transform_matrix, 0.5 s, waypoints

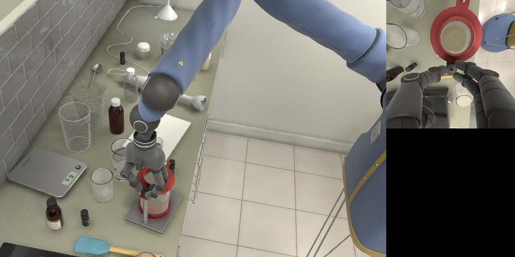R 762 123 1086, -1 0 -100, -100 9 1, 15, tips 0 -20 176, 15 18 178, -15 17 178. Base. Camera 559 892 2022, 8 -75 -66, -98 -18 8
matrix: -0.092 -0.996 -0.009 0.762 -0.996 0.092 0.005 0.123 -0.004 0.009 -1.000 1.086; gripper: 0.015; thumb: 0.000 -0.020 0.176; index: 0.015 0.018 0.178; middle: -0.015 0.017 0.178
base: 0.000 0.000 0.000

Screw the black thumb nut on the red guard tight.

matrix: 0.820 -0.572 -0.003 0.760 -0.572 -0.820 -0.006 0.124 0.001 0.007 -1.000 1.084; gripper: 0.000; thumb: 0.000 -0.015 0.175; index: 0.015 0.015 0.177; middle: -0.015 0.014 0.177
